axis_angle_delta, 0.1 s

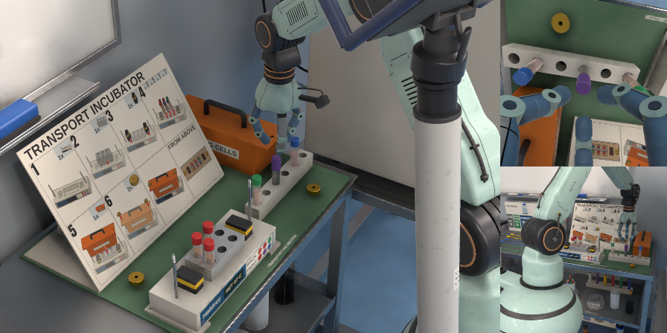R 479 -131 931, 0 0 -100, 17 99 0, 30, tips 0 -23 147, 20 12 147, -20 12 147. Base. Camera -389 910 1884, 54 -59 -60, -74 -67 0

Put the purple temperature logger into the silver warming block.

position: 0.1 0.1 -0.9; rotation: -0.08 -0.05 1.00 0.3; gripper: 3.0; index: -0.1 0.0 0.0; middle: 0.0 0.0 0.0
base: 0.0 0.0 0.0
